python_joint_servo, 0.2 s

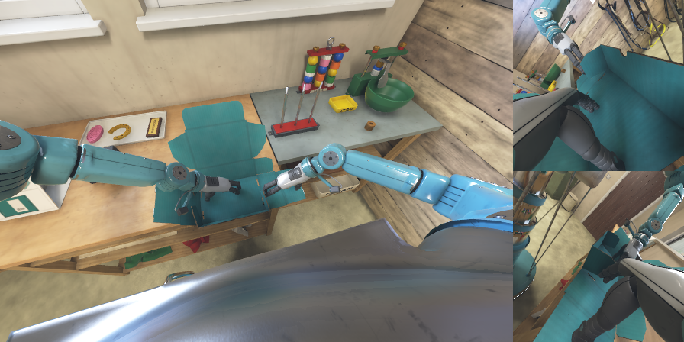R joints 21 54 -47 108 82 -49 -62, 349 -184 39, 14 9 -99, 4 99 9, 96, tips 15 -12 123, 22 108 123, 4 106 125. L joints 89 15 -140 90 155 -1 -82, 401 28 15, 11 -2 -99, -1 100 -2, 96, tips 15 12 122, 21 -100 126, 4 -105 125. Torso joints 416. Base. Head -15 57. Camera 101 -19 609, 52 -14 -84, -27 -96 0
right.servo_j([0.364, 0.940, -0.817, 1.890, 1.427, -0.855, -1.085])
right.gripper.move(0.096)
right.move_thumb(0.015, -0.012, 0.123)
right.move_index(0.022, 0.108, 0.123)
right.move_middle(0.004, 0.106, 0.125)
left.servo_j([1.561, 0.269, -2.441, 1.572, 2.703, -0.021, -1.439])
left.gripper.move(0.096)
left.move_thumb(0.015, 0.012, 0.122)
left.move_index(0.021, -0.100, 0.126)
left.move_middle(0.004, -0.105, 0.125)
torso.move(0.416)
base.move(0.000, 0.000, 0.000)
head.move(-0.270, 0.998)

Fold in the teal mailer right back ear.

right.servo_j([0.413, 0.943, -0.768, 1.696, 1.633, -0.938, -1.311])
right.move_index(0.021, 0.106, 0.124)
left.servo_j([1.548, 0.247, -2.465, 1.544, 2.708, -0.033, -1.434])
left.gripper.move(0.084)
left.move_thumb(0.016, 0.007, 0.124)
left.move_index(0.020, -0.092, 0.128)
left.move_middle(0.006, -0.094, 0.127)
